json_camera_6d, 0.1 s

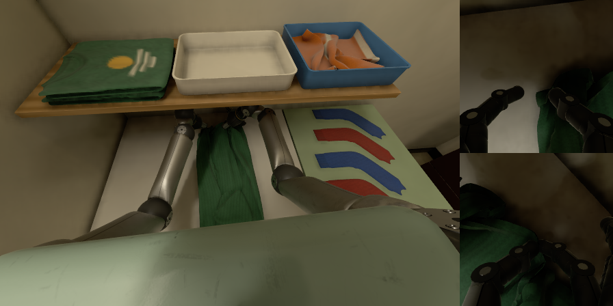R -28 -159 870, -49 13 86, 49 -78 40, 0, tips 0 -5 144, 23 77 145, 0 7 148, -23 89 140. L -172 -140 830, -2 3 100, 99 12 2, 28, tips 0 24 145, 23 -102 129, 0 -22 147, -23 -102 129. Base. Head -6 59. Camera 1458, 0 -52 -86
{"right": {"position": [-0.028, -0.159, 0.870], "rotation": [-0.720, -0.617, -0.319, 0.488, -0.776, 0.400], "gripper": 0.000, "thumb": [0.000, -0.005, 0.144], "index": [0.023, 0.077, 0.145], "middle": [0.000, 0.007, 0.148], "ring": [-0.023, 0.089, 0.140]}, "left": {"position": [-0.172, -0.140, 0.830], "rotation": [0.118, -0.993, 0.032, 0.993, 0.118, 0.016], "gripper": 0.028, "thumb": [0.000, 0.024, 0.145], "index": [0.023, -0.102, 0.129], "middle": [0.000, -0.022, 0.147], "ring": [-0.023, -0.102, 0.129]}, "base": [0.000, 0.000, 0.000], "head": [-0.110, 1.026]}

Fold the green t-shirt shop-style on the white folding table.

{"right": {"position": [-0.023, -0.158, 0.872], "rotation": [-0.707, -0.615, -0.348, 0.481, -0.780, 0.400], "gripper": 0.000, "thumb": [0.000, 0.025, 0.123], "index": [0.023, 0.078, 0.145], "middle": [0.000, -0.041, 0.107], "ring": [-0.023, 0.089, 0.140]}, "left": {"position": [-0.157, -0.142, 0.832], "rotation": [0.136, -0.990, 0.022, 0.991, 0.136, -0.004], "gripper": 0.027, "thumb": [0.000, 0.023, 0.145], "index": [0.023, -0.103, 0.129], "middle": [0.000, -0.022, 0.147], "ring": [-0.023, -0.102, 0.129]}, "base": [0.000, 0.000, 0.000], "head": [-0.110, 1.026]}
